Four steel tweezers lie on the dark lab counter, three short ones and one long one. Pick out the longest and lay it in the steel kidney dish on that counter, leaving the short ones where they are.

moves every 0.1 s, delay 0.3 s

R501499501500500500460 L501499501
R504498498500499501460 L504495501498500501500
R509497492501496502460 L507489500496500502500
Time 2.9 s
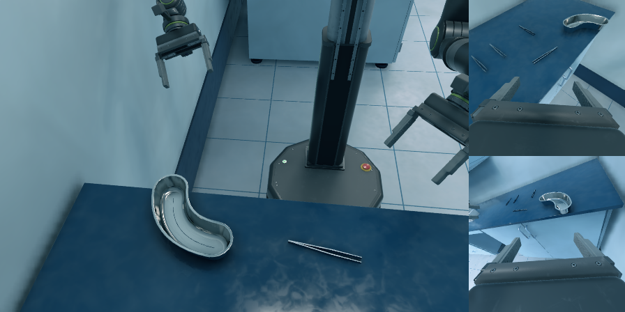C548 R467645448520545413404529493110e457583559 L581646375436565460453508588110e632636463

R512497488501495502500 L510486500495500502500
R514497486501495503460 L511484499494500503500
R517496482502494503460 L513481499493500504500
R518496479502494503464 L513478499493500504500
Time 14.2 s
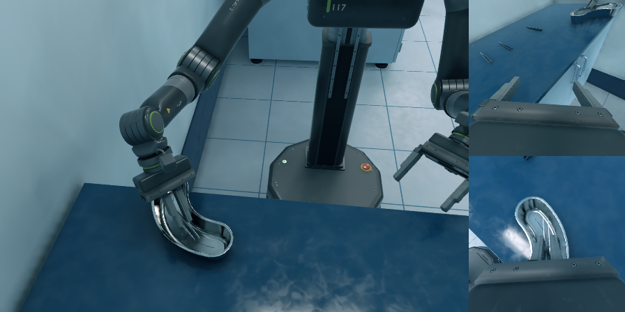C548 R468672359528583452421491439011e475642454 L592671373430547447451522584110e647680465

R502506499500500500507
R502502500
hold
hold
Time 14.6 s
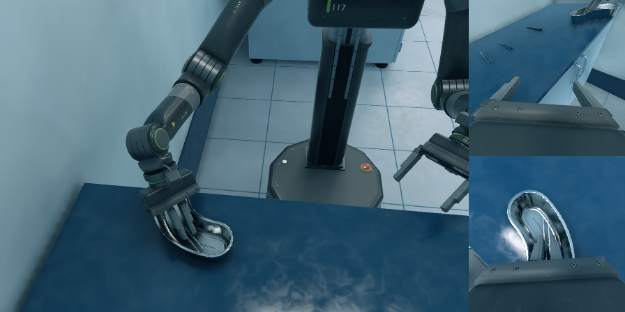C548 R469679357528583452421491439011e477643452 L592671373430547447451522584110e647680465

hold
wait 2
R499488505
R498476509500500500540
R497465513500500500540
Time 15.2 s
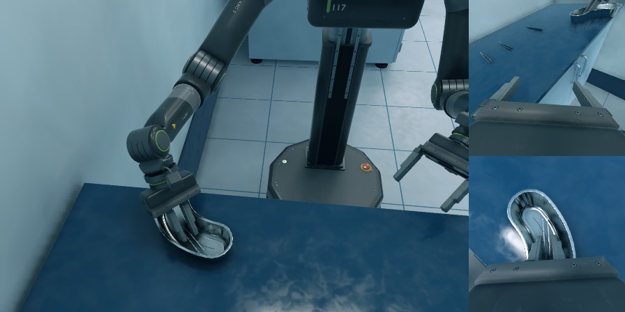C548 R469679357528583452421491439018e477643452 L592671373430547447451522584110e647680465

R497458517500500500540
R500456522500500500540
R502458525500500500540
R504467524500499500540
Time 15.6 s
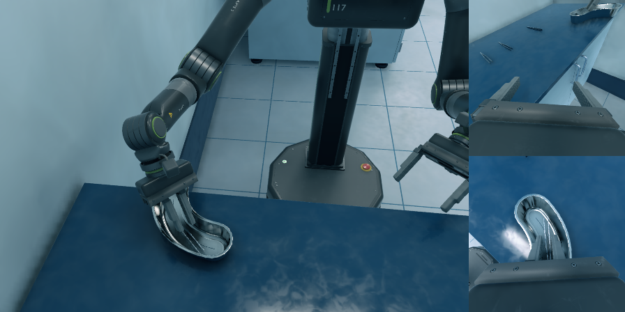C548 R468670360528583452421491439018e474642455 L592671373430547447451522584110e647680465

R505477521500499500540
R504488512500500500540
R502496504500500500528
R501499501
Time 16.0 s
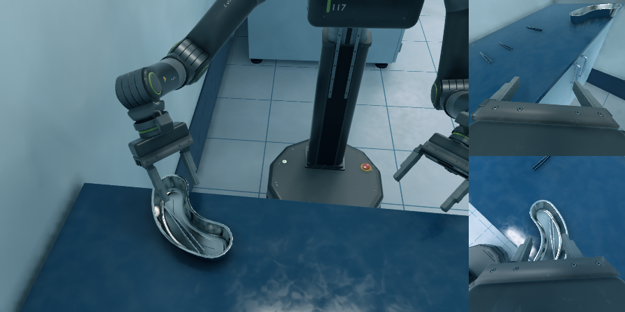C548 R469653369527583452421491439068e466639461 L592671373430547447451522584110e647680465

hold
hold
hold
hold
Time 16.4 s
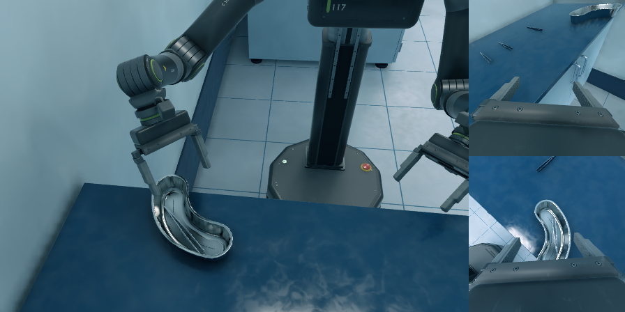C548 R469650372527584452422491439110e464639463 L592671373430547447451522584110e647680465

hold
hold
hold
hold
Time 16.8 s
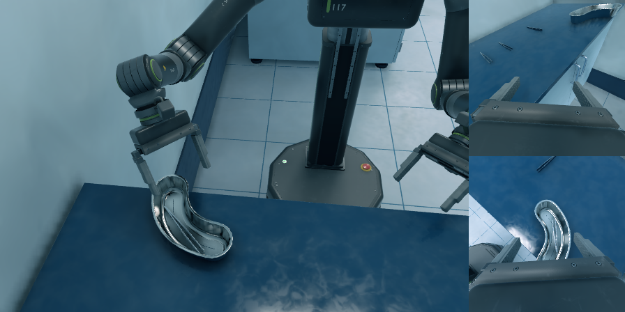C548 R469650372528583452422491439110e464639463 L592671373430547447451522584110e647680465

hold
hold
hold
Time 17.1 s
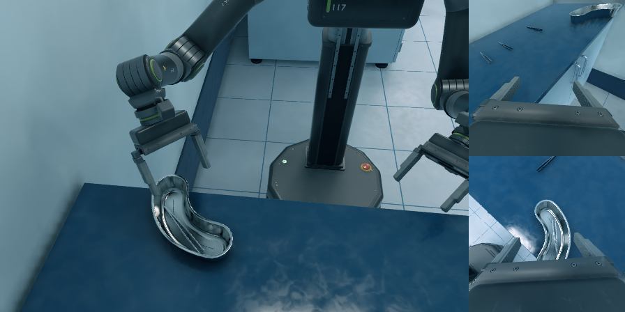C548 R469650372527584452422491439110e464639463 L592671373430547447451522584110e647680465

hold
hold
hold
hold
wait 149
done
